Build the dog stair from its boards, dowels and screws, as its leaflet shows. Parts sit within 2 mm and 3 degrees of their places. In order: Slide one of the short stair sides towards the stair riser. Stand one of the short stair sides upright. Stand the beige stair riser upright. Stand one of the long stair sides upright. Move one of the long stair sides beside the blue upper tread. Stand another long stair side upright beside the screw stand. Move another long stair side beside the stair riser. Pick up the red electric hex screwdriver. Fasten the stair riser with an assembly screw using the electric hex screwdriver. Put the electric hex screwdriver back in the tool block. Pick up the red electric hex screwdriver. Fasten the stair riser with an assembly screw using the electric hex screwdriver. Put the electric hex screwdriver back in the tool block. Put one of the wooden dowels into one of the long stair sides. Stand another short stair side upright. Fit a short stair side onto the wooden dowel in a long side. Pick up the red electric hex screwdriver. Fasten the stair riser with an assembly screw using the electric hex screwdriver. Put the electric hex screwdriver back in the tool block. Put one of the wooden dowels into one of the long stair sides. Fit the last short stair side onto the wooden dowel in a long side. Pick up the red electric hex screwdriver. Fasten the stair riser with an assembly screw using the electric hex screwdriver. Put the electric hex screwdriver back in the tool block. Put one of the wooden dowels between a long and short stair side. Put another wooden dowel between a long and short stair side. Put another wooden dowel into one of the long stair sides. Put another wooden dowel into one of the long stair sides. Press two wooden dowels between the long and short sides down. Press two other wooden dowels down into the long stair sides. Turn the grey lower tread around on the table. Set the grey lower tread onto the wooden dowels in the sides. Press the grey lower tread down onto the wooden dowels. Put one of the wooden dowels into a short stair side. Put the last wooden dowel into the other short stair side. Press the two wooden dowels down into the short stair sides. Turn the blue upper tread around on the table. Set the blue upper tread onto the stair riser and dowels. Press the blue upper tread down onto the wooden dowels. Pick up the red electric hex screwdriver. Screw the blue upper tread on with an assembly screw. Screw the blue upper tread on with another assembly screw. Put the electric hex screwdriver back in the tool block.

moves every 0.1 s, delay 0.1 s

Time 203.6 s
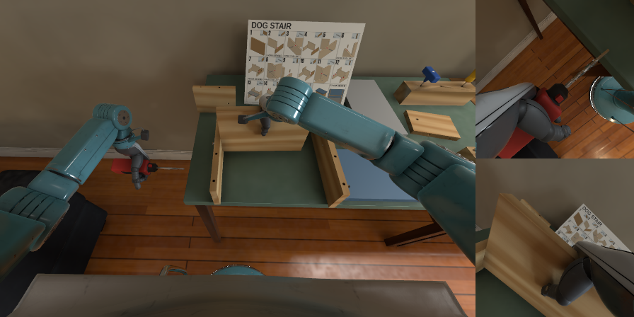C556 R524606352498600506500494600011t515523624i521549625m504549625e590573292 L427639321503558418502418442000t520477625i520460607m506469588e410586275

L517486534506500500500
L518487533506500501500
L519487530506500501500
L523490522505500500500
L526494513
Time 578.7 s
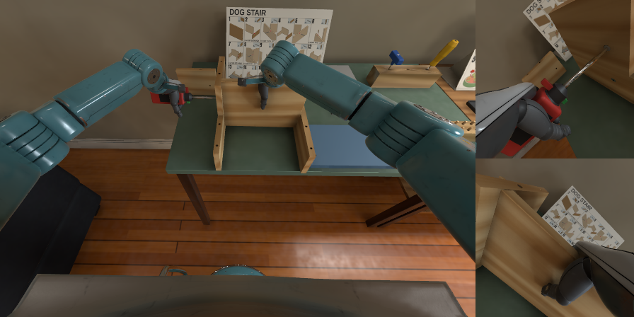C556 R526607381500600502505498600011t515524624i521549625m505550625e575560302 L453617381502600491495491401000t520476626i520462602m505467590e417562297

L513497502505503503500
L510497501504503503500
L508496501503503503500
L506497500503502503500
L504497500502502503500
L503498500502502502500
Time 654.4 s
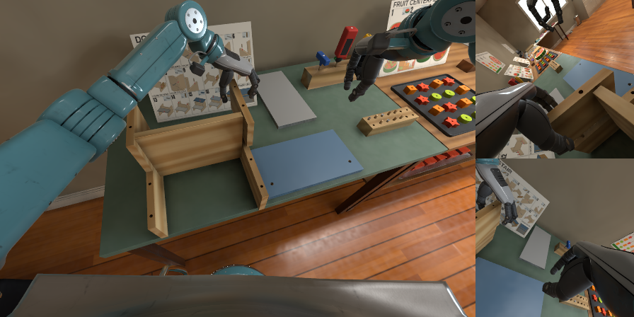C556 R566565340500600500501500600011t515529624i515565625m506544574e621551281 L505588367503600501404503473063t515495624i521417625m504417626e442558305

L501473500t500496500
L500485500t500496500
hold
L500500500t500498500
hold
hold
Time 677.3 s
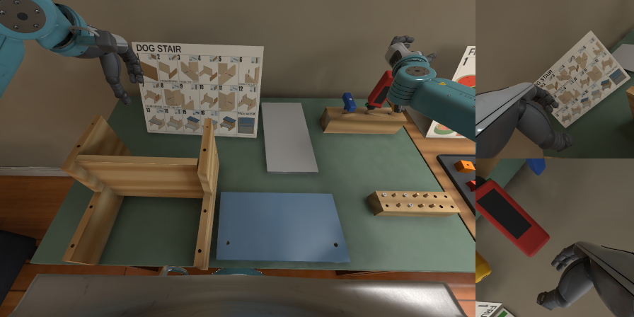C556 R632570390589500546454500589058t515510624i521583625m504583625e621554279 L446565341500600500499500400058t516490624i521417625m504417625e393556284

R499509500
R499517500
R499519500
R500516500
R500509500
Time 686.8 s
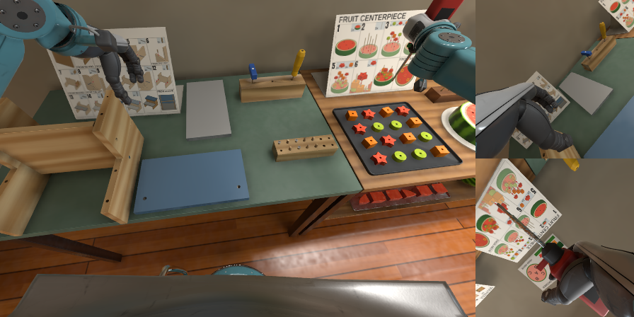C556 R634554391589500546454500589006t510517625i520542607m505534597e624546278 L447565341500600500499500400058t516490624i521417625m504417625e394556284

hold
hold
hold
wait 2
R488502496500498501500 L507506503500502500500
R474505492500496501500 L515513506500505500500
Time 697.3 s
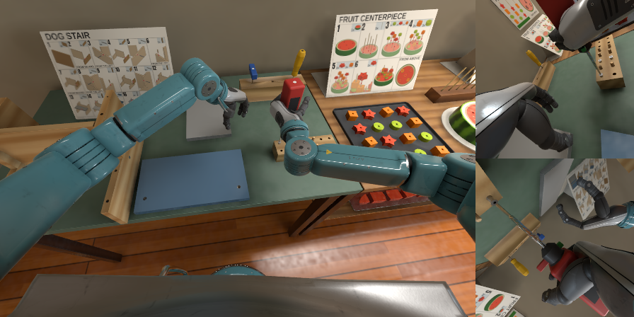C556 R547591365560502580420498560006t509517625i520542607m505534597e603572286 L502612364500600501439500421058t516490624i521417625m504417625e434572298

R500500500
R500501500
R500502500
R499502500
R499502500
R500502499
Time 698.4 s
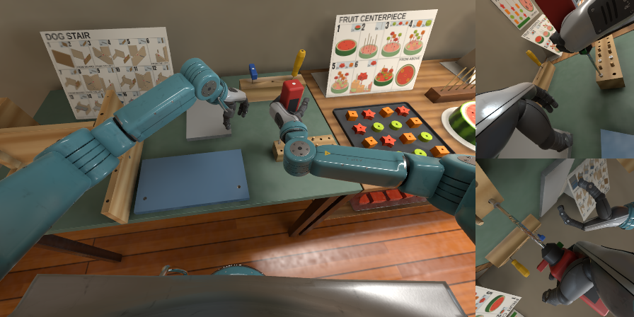C556 R547592365560502580420498560006t508518625i520542607m505534597e602573286 L503612364500600501439500421058t516490624i521417625m504417625e434572298

hold
hold
R500502500
R500503500
hold
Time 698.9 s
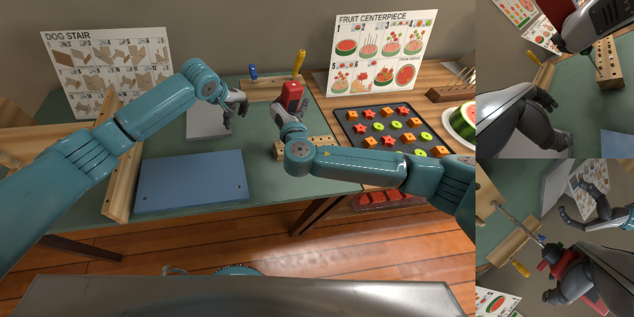C556 R547593365560502580420498560006t508518625i520542607m505534597e602573286 L503612364500600501439500421058t516490624i521417625m504417625e434572298

R500504500
hold
hold
hold
R501503500
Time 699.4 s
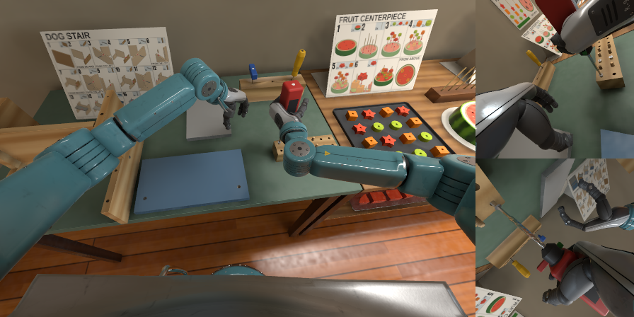C556 R547593365560503580420498560006t508518625i520542607m505534598e602573286 L503612364500600501439500421058t516490624i521417625m504417625e434572298

R501502500
R500501499
R500501499
hold
hold
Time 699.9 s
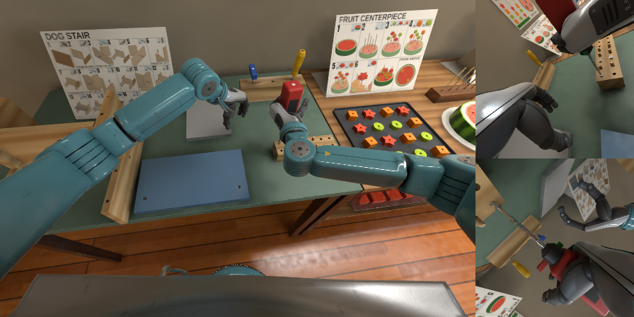C556 R547593365560503580420498560006t508518625i520542607m505534598e602573286 L503612364500600501439500421058t516490624i521417625m504417625e434572298

R500500500
R500498500
R500496500
R500494500
R500490500
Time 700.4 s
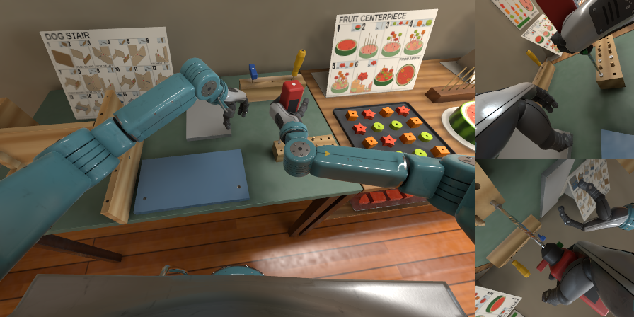C556 R547592365560502580420498560006t508517625i520542607m505534597e602573286 L503612364500600500439500421058t516490624i521417625m504417625e434572298

R500488500
R501486501
R501484500
R500481500
R500480500
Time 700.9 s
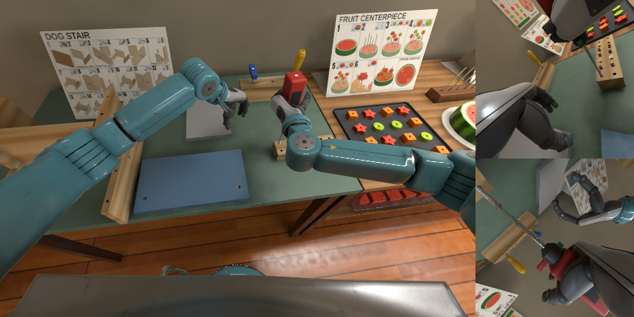C556 R547585365560502580420498560006t508517625i520542607m505534597e604571286 L502612364500600501439500421058t516490624i521417625m504417625e434572298

R500481500
R500484500
R500486500e502492503
R500490500e501493503
Re501496502
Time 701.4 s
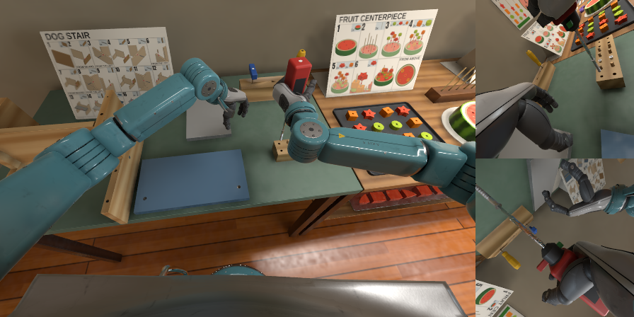C556 R547577365560502580420498560006t508517625i520542607m505534597e605566288 L502612364500600501439500421058t516490624i521417625m504417625e434572298

hold
R500499500
hold
hold
L490492496500497500500
L479483492500493500500
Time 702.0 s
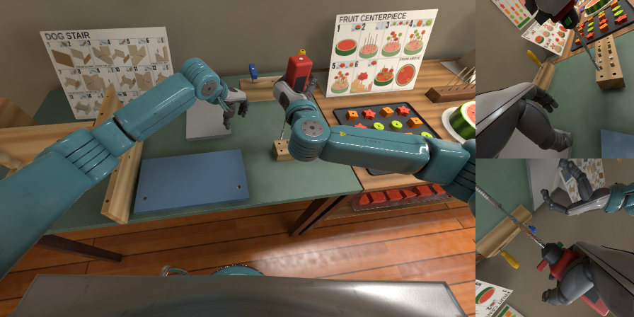C556 R547576365560502580420498560006t508517625i520542607m505534597e605566288 L502612364500600500439500421058t516490624i521417625m504417625e434572298

L470475488500490500500
L465471485499489499500
L462469484499488500500
L460467484499487500500
L460466484499486500500
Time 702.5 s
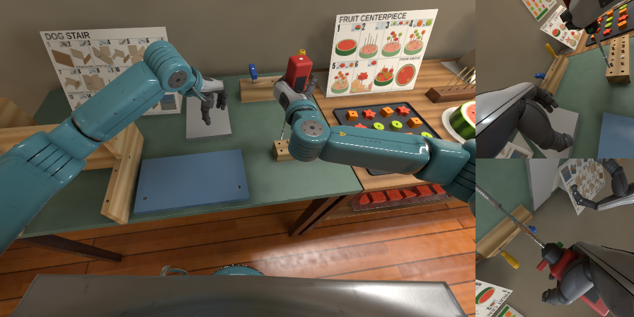C556 R547576365560502580420498560006t508517625i520542607m505534597e605566288 L485598357500600501455501411058t516490624i521417625m504417625e420571294

L460467483499486500500
L460467483499487500500e472484491
L460466483499487500500
L460466484500487501500
L461467484500487501500
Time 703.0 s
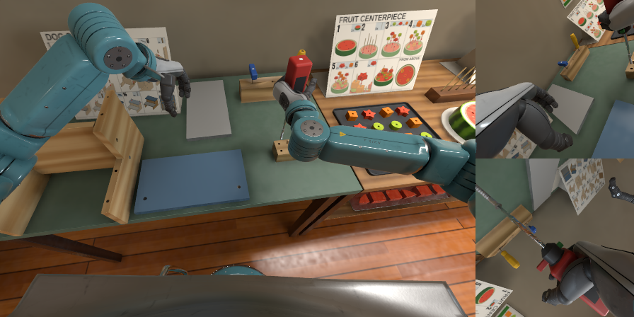C556 R547577365560502580420498560006t508517625i520542607m505534597e605566288 L465581349501600501478501402058t516490624i521417625m504417625e405565289

L464470485499488500500
L469474487499489500500
L475478490499491500500
L480483492499494500500
L488491495499497500500
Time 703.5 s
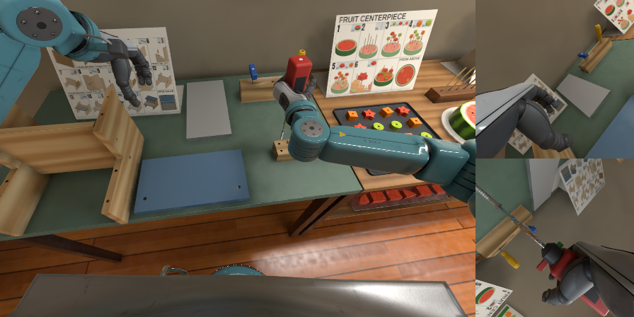C556 R547577365560502580420498560006t508517625i520542607m505534597e605566288 L449567342501600501497501400058t516490624i521417625m504417625e395558285

hold
L500499500
hold
hold
B499503500
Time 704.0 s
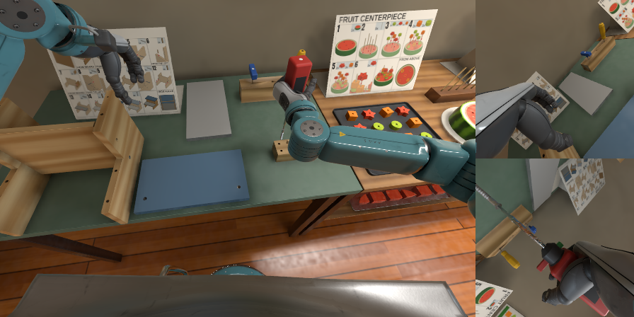C556 R547577365560502580420498560006t508517625i520542607m505534597e605566288 L447565341501600500499500400058t516490624i521417625m504417625e394556284

B495510500
B490519500
B484529500
B479539500
B475546500
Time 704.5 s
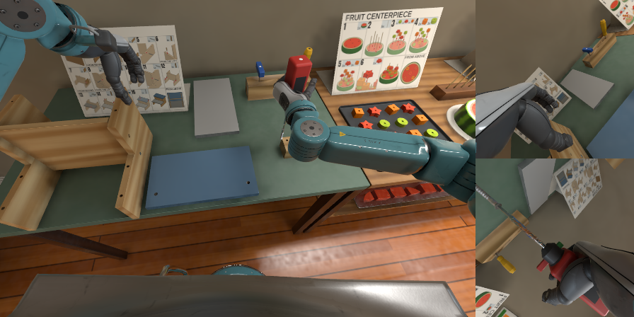C556 R547577365560502580420498560006t508517625i520542607m505534597e607566289 L446565341500600500499500400058t516490624i521417625m504417625e396556285

B473552500
B471555500
B470557500
B469557500
B470556500
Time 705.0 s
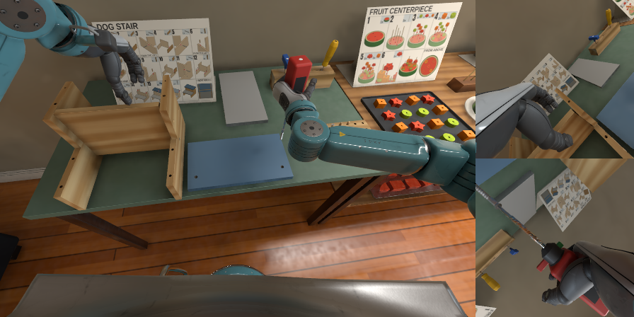C556 R547577365560502580420498560006t508517625i520542607m505534597e608566290 L447565341501600500499500400058t516490624i521417625m504417625e397556286

B472552500
B476546500
B480539500
B484531500
B488521500
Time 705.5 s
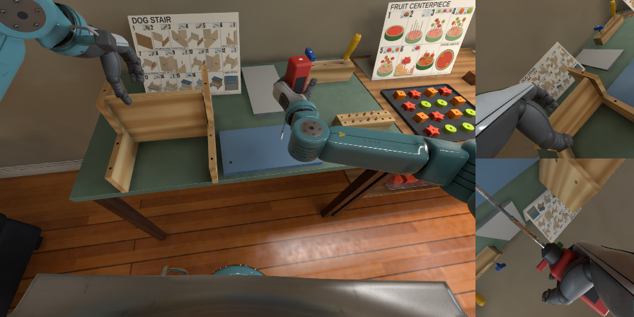C556 R547576365560502580420498560006t508517625i520542607m505534597e607566289 L447565341501600500499500400058t516490624i521417625m504417625e396556285

B494511500
hold
hold
hold
hold
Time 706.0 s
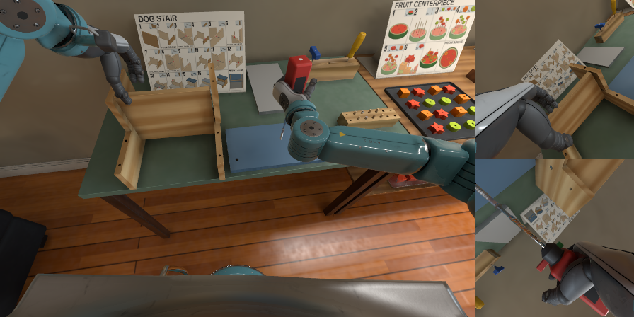C556 R547577365560502580420498560006t508517625i520542607m505534597e605566288 L447565341501600500499500400058t516490624i521417625m504417625e393556284

hold
hold
hold
R494489507499500502500 L501505507500499500500
R487478514499500504500 L502510516500498500500
R481469521499500506500 L503514522500497500500
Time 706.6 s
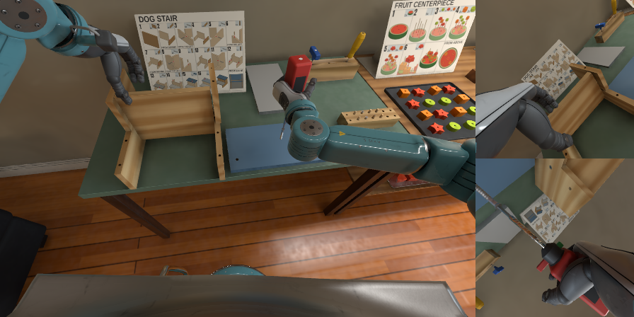C556 R546575366560502580420497560006t509517625i520542607m505534597e604566289 L447566342501600500499500400058t516490624i521417625m504417625e394557284

R478466523499500507500 L504515523500496500500
R477463524499500507500 L505515524501496500500
R477463524498500507500e475481519 L505516526501496500500
R477463525498500508500e474479518 L504516526501496501500
R476466524499499508500e473481515 L504515525501497501500
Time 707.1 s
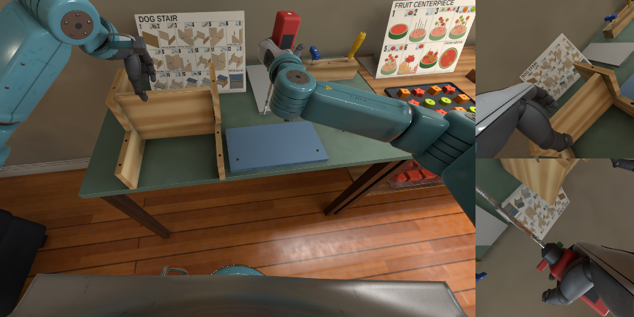C556 R535558378560510580421490560006t509517625i520542607m505534597e592559298 L449574355501600500506500400058t516490624i521417625m504417625e400559289

R476481520499499509500e474490510 L504514522501497500500
R477499514498500510500e476500506 L503513519500497500500
R482513507498500508500e483508502 L503511517500497500500
R489519502499499506500e491511499 L503509515501498500500
R495514499e498508498 L502505509
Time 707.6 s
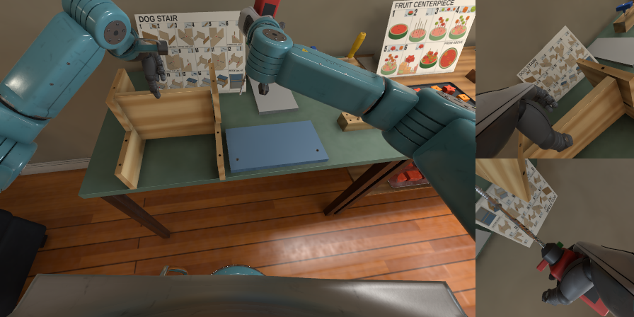C556 R523553387557521579423479561006t509517625i520542607m505534597e579556303 L451581367500600500512500401058t516490624i521417625m504417625e408561293

hold
hold
hold
hold
hold
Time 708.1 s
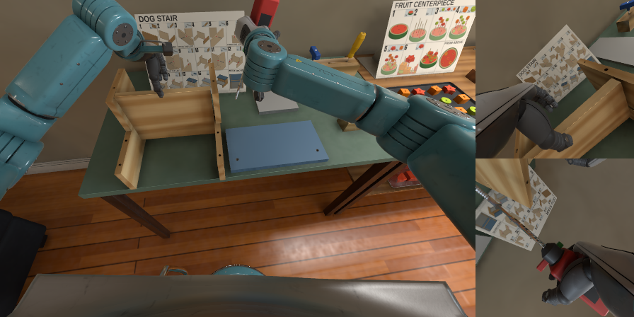C556 R522556387556522580423477560006t509517625i520542607m505534597e579557302 L451582368500600500512501401058t516490624i521417625m504417625e408561293

L500513499
L500526499
L499535499
L500537500
L500536500
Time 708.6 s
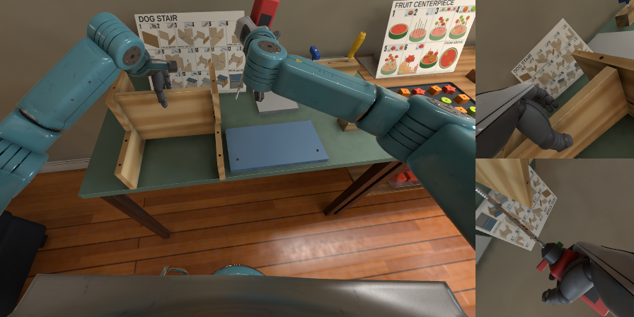C556 R522556387556522580423477560006t509517625i520542607m505534597e579557302 L451595368500600500512500401058t516490624i521417625m504417625e408567290

L501533499
L500526500
L500520500
L500513500
L500509499
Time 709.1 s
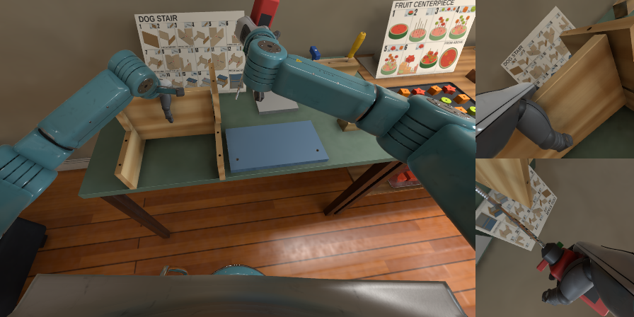C556 R522556387556522580423477560006t509517625i520542607m505534597e579557302 L451607368500600500512501401058t516490624i521417625m504417625e408572288

L500509499
L499511499
R500500501 Lt499499500
L499511498
hold
hold
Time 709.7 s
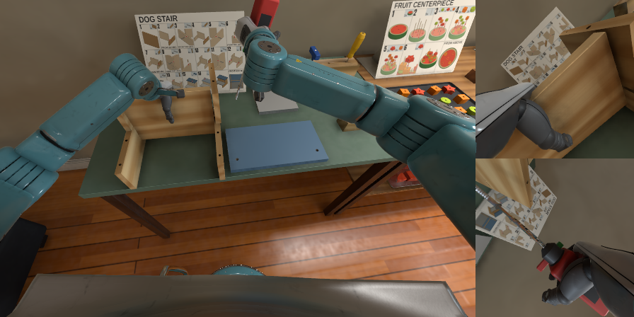C556 R522556387556522580423477560006t509517625i520542607m505534597e579557303 L451607369500600502512502401058t515490624i521417625m504417625e408573288

Li500505500m500505500
hold
Li500505500m500505500
Li500505500m500505500
Li500505500m500505500
Li500505500m500505500
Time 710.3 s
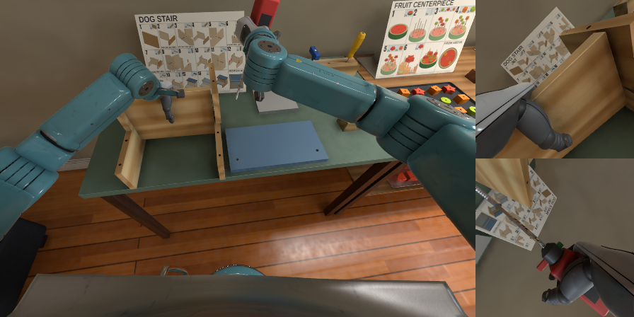C556 R522556387556522580423477560006t509517625i520542607m505534597e579557303 L451607369500600502512502401050t515489624i521425625m504425625e408573288

Li500505500m500505500
Lt500501500i500505500m500505500
Li500505500m500505500
Li500505500m500505500
Li500505500m500505500
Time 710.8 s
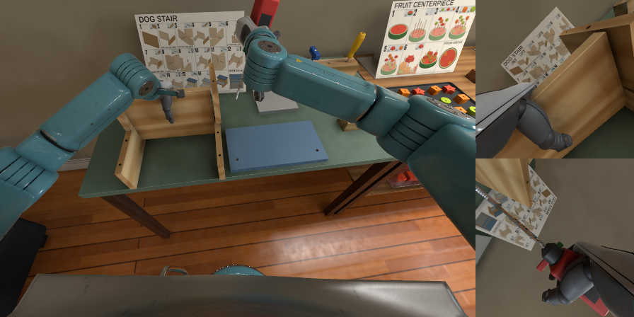C556 R522556387556522580423477560006t509517625i520542607m505534597e579557303 L451607369500600502512502401044t515490624i521432625m504431625e408573288

Li500505500m500505500
Li500505500m500505500
Li500505500m500505500
Li500505500m500505500
Li500505500m500505500
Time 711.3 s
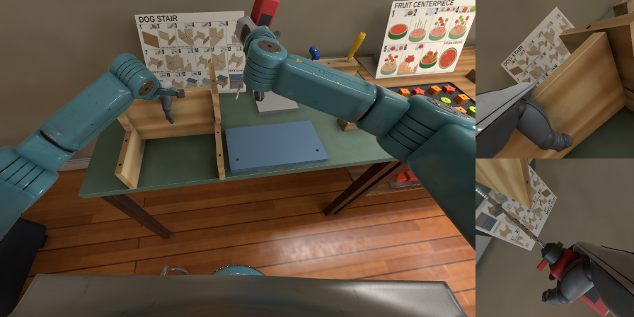C556 R522556387556522580423477560006t509517625i520542607m505534597e579557303 L451607369500600502512502401036t515490624i521439625m504439625e408573288

Li500505500m500505500
Li500506500m500505500
Li500506500m500506500
Lt500494500i500502500m500501500
Lt501482498i499507496m500503497
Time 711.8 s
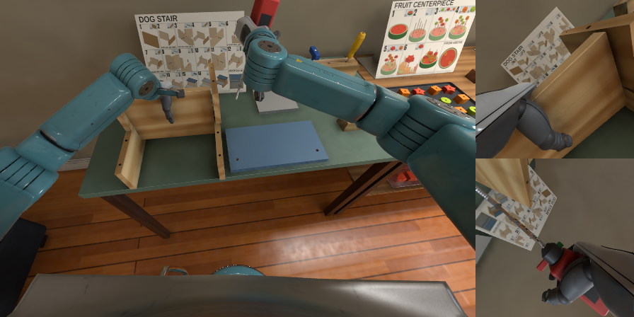C556 R522556387556522580423477560006t509517625i520542607m505534597e579557303 L451607369500600502512502401027t515489624i521447626m504447626e408573288

Lt503465492i498517490m501508494
Lt505455483i498527482m501514491
Lt504461484i497528482m501514492
Lt504458482i495532482m501518492
hold
